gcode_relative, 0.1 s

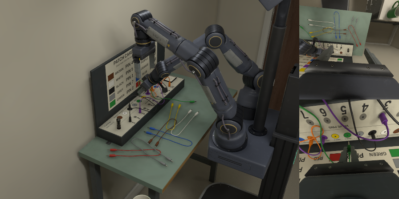R 628 17 132, 62 0 -78, 1 100 0, 10. L 434 282 433, -7 -1 -100, 1 100 -1, 100. Base. Camera -248 1397 1110, 43 -73 -53, -86 -51 0

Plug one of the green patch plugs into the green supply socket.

T1 G91 G1 X0.3 Y0.0 Z-6.4 A0.0 B0.0 C0.0 S0.0
T2 G91 G1 X0.0 Y0.4 Z-0.1
